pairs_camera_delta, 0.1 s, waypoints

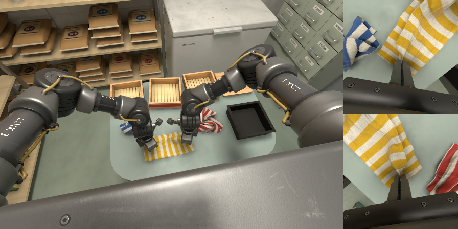R 71 122 799, 0 49 87, 15 -86 49, 3. L -110 151 782, 0 49 87, 58 71 -40, 3. Camera 808, 0 -49 -87

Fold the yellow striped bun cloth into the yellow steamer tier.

R: position x=-2 y=+0 z=+12 rotation rx=-0.2 ry=+0.0 rz=+0.1 grip=-3 | L: position x=-2 y=-1 z=+12 rotation rx=-0.2 ry=+0.9 rz=+1.5 grip=-3
